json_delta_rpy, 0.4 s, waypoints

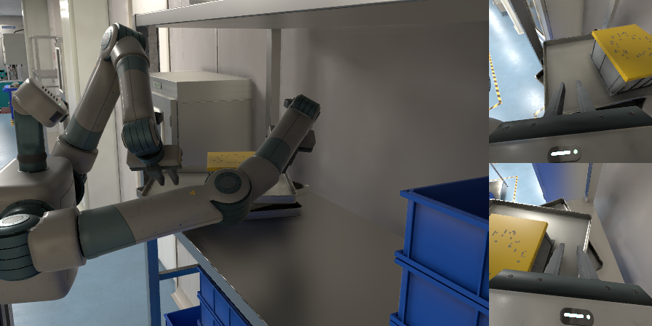R 698 174 107, -10 65 -75, 99 -1 -14, 31. L 375 99 107, 24 74 -63, 97 -25 7, 28. Camera 359 -1184 479, 17 95 -25, 98 -17 0

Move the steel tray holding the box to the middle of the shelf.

{"right": {"position": {"x": 43.3, "y": 45.3, "z": 2.6}, "rotation": {"roll": -0.4, "pitch": -7.5, "yaw": -7.6}}, "left": {"position": {"x": -76.0, "y": -24.5, "z": 4.4}, "rotation": {"roll": -8.7, "pitch": 6.9, "yaw": 4.9}, "grip": 0.25}}
